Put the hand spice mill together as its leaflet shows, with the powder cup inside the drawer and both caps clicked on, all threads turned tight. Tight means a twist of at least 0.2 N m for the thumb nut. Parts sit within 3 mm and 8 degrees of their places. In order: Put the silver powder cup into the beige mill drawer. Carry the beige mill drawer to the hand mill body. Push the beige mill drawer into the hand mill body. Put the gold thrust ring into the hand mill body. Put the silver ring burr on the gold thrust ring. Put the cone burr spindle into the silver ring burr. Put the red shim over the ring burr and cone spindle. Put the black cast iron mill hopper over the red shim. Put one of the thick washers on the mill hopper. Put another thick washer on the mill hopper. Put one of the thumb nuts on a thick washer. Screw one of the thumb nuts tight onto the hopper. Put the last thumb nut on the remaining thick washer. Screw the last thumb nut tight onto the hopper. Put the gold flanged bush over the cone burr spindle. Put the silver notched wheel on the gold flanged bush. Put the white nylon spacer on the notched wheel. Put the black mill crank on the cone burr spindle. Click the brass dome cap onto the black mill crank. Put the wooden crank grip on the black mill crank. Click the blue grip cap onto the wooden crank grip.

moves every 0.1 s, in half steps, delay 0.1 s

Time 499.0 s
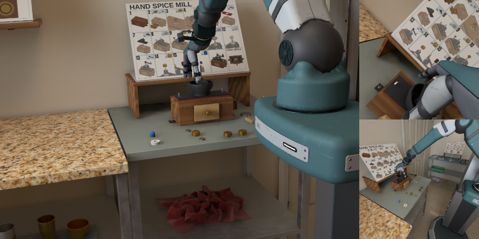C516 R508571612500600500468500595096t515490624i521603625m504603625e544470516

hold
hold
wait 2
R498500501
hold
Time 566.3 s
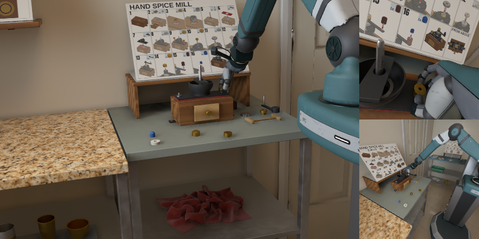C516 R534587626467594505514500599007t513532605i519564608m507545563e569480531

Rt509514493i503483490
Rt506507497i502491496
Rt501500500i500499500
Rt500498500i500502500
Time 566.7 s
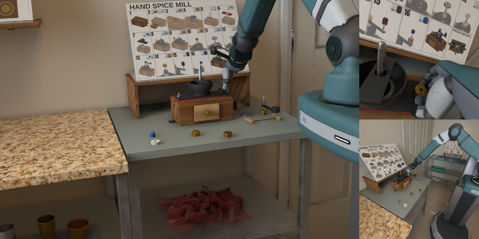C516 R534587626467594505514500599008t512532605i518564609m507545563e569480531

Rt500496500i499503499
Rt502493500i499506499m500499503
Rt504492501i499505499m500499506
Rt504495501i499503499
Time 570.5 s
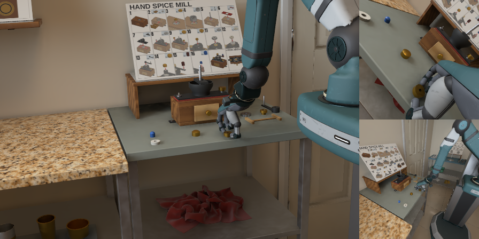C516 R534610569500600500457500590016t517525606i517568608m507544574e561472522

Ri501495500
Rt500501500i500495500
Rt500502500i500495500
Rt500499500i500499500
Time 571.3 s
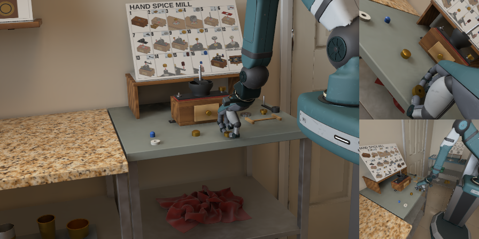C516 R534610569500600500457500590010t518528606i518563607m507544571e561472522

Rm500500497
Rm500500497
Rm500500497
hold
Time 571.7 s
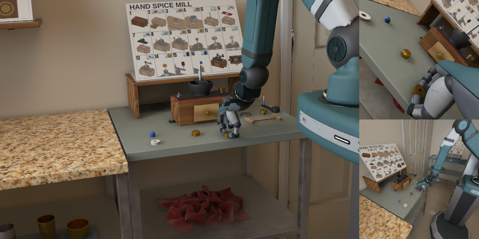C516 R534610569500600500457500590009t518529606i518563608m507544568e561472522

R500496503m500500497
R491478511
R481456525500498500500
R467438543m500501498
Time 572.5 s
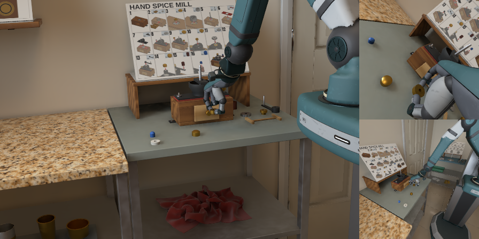C516 R522591585500600500454500589010t518529606i518564608m507545563e562467516

R443442572
R441450576500498500500
R439456577501496502500
R438470578
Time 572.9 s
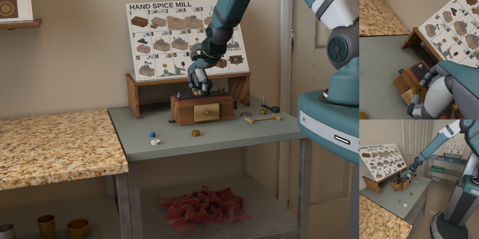C516 R510580601501600500452501588010t518529606i518564608m507545563e559470519

R442484575501498502500
R454496559
R467504540501498502500
R478508525
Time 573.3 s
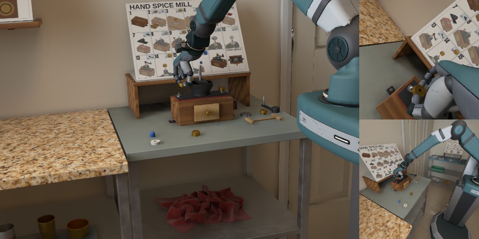C516 R500579614500600499451501587010t518529606i518564608m507545563e554480525

R485512518
hold
hold
R502500499
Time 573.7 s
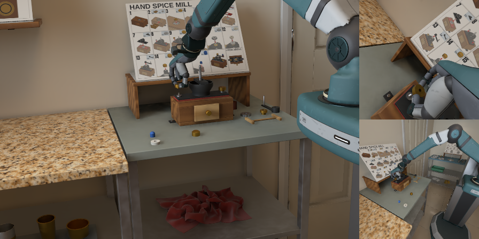C516 R498580616500600500451500587010t518529606i518564608m507545563e553483527

hold
hold
R500500500
R500506500
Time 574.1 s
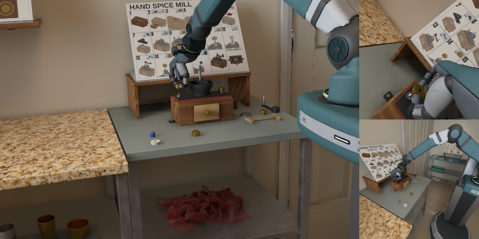C516 R498580616500600500451500587010t518529606i518564608m507545563e553483527

R500516500
R500520503
R500516503
R500508500
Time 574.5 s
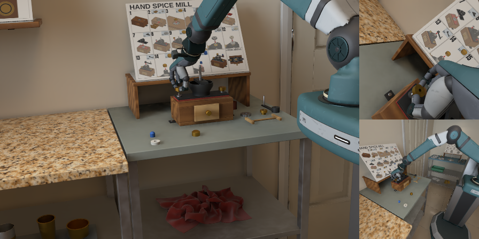C516 R498584617500600500451500587010t518529606i518564608m507545563e552484528

hold
hold
R499502498
hold
R502502499
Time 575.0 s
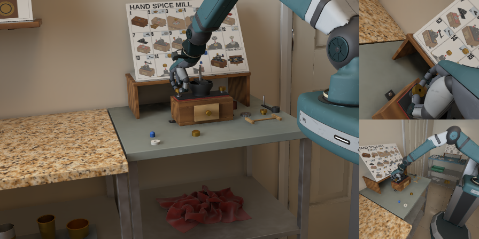C516 R498584616500600500451500587010t518529606i518564608m507545563e552485528

hold
R503500500
R501500502t498503498i501493497
R500500503
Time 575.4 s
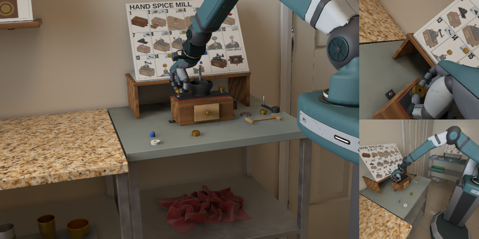C516 R498585616500600500451500587010t518529606i518564608m507545563e552485528

R497500502
R496500498500498500500
R498502497
R502502499500500500500
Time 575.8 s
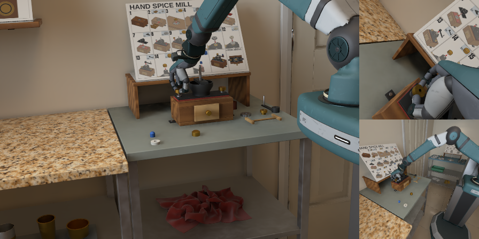C516 R497585616500600500450500587010t517529606i518564608m507545563e552485528

R503502500
R503502500
R500502500
R500502500
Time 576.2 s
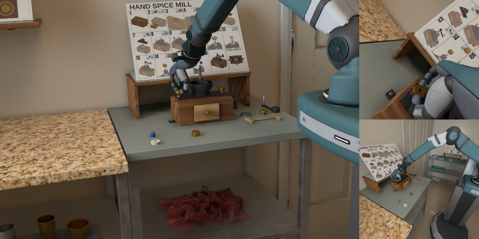C516 R498585616500600500450500587010t517529606i518564608m507545563e552485528

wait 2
Rt500501499i501496498
Rt500501500i500499500
Rt500498500i500502500
Rt499496501i499504500
Rt499496501
Rt500498500i500502500
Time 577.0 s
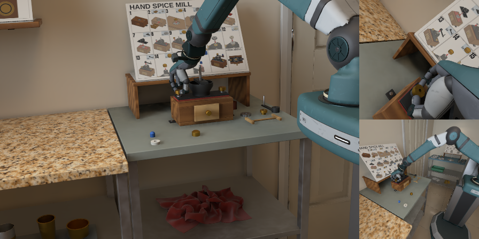C516 R498586616500600500450500587013t517527607i517566608m507545563e552485528

Rm500499504
Rm500498507
Rm500498507
Rm500500506
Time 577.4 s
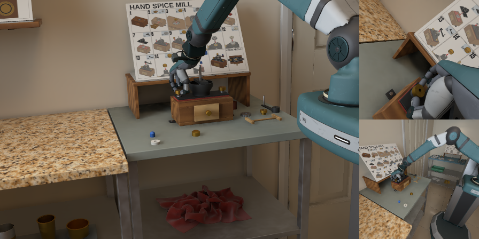C516 R498586616500600500450500587015t516525607i517568608m507543567e552485528

Rm499501504
hold
Rm500500502
R495502496m500500501
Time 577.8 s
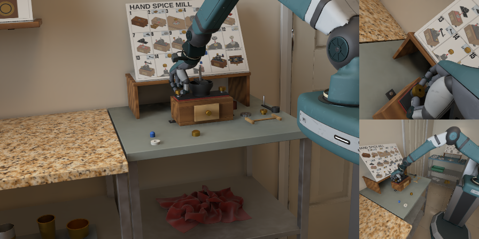C516 R498586616500600500450500587015t516525607i517568608m506543574e552485528

R483504490500496500500
R481504484
R493502480
R516500491500502500500
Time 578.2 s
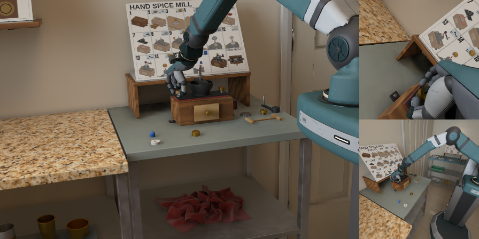C516 R495586614500600500449500586015t516525607i517568608m506543574e551485527

R541500513500506500500
R542500532500508500500i500499499
R519500538
R481500521500498500500
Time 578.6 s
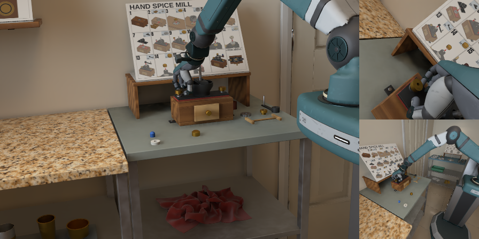C516 R501586618500600500452500588016t517525607i517568608m506543574e553486529

R453502492500492500500
R458500471500492500500
R482498464t504502499
R519502482500502500500t503502499
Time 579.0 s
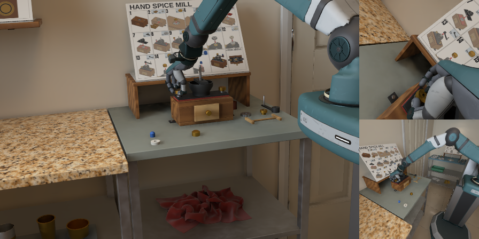C516 R494587614500600500448500586016t516525607i517568608m506543574e550486528

R549500507500508500500t501501499
R544498528500508500500
R518502536
R481500521500500500500
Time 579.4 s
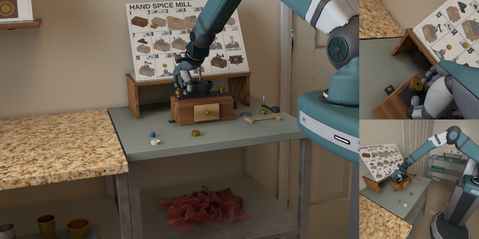C516 R501586617500600500452500588015t518526606i517569608m506543574e553485528

R453500492500494500500t500500501
R457500469500492500500
R480498465
R520502483500502500500
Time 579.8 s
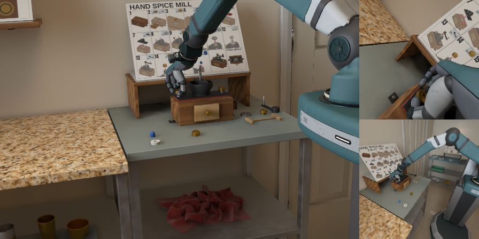C516 R494587614500600500449500586015t517526607i517568608m506543574e550486528

R550498509500508500500
R544500528500508500500
R517502535
R481500521500498500500
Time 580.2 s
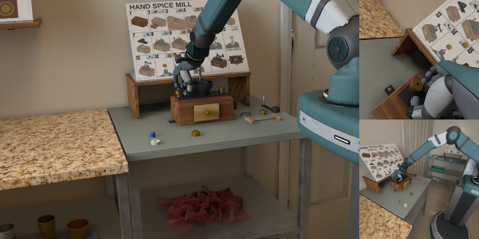C516 R501587618500600500452500588015t517526607i517568608m506543574e553486529

R454500493500492500500
R458500471500492500500
R481498462
R519502482500502500500t502502498
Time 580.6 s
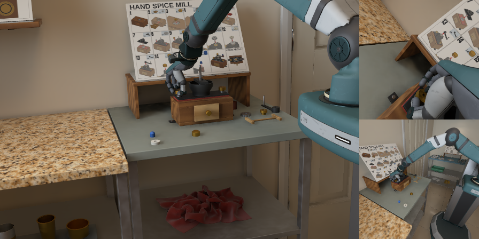C516 R494587614500600500449500586015t517525607i517568608m506543574e550486528

R550500509500508500500t500500499
R544500528500508500500
R517502535
R481500521500498500500
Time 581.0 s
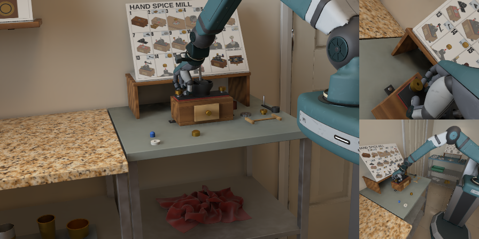C516 R501587618500600500452500588015t517526606i517568608m506543574e553486529

R454500493500492500500
R458500471500492500500
R481498462
R519502482500502500500t502502500
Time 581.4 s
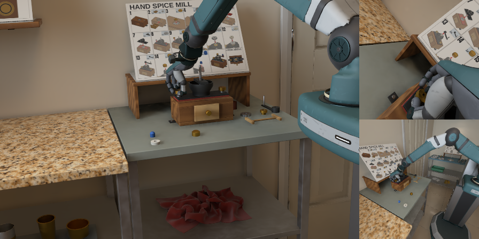C516 R494586615500600500448500586016t516525606i517568608m506543574e550487529

R550498509500508500500t501501500
R544498528500508500500
R517502535
R479500519500498500500
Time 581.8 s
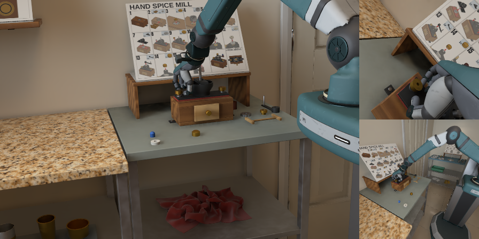C516 R501587618500600500452500588014t518526606i517568608m506543574e553486529

R454500493500494500500
R458500471500492500500
R480500465
R519502482500502500500
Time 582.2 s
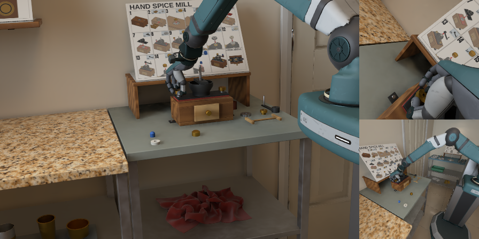C516 R494587614500600500448500586015t517526607i517568608m506543574e550486528

R550498509500508500500
R544498528500508500500
R518502536
R481500521500498500500
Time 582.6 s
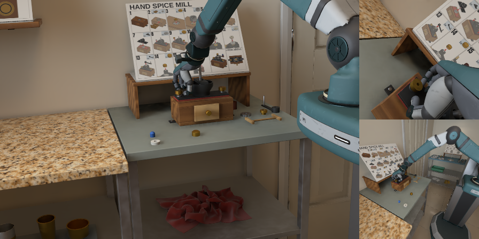C516 R501587618500600500452500588015t518526606i517568608m506543574e553486529

R453500492500494500500
R457500469500492500500
R482498464
R519502482500502500500
